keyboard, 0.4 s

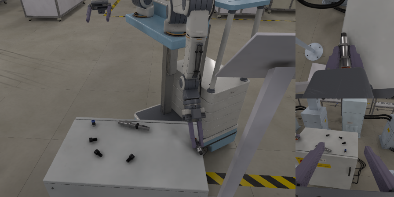R -230 276 1024, 3 35 -94, -100 4 -1, 80. L 190 624 577, 11 74 -66, -99 0 -16, 19. Camera 642, 0 58 82, 100 0 0

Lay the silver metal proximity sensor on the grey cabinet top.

L> r10 x19
